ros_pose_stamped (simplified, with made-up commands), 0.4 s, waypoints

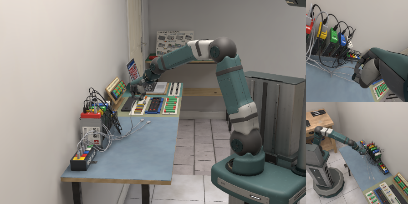R 52 -605 193, -1 -17 -99, -3 -99 17, 0, tips 16 39 106, 19 52 109, 7 45 63. Base. Camera 1144 645 681, -66 -69 -29, -72 70 -2
pose: {position: {x: 0.0523, y: -0.6048, z: 0.1928}, orientation: {x: 0.996, y: -0.013, z: -0.006, w: 0.085}}
gripper: {position: 0.0000}
thumb: {thumb_x: 0.0161, thumb_y: 0.0385, thumb_z: 0.1064}
index: {index_x: 0.0190, index_y: 0.0521, index_z: 0.1089}
middle: {middle_x: 0.0065, middle_y: 0.0453, middle_z: 0.0632}
base: {forward: 0.0000, left: 0.0000, turn_left: 0.000}

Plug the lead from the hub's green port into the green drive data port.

pose: {position: {x: 0.0810, y: -0.6109, z: 0.2167}, orientation: {x: 0.963, y: -0.153, z: 0.153, w: 0.160}}
thumb: {thumb_x: 0.0183, thumb_y: 0.0460, thumb_z: 0.1025}
index: {index_x: 0.0201, index_y: 0.0447, index_z: 0.1042}
middle: {middle_x: 0.0065, middle_y: 0.0448, middle_z: 0.0636}
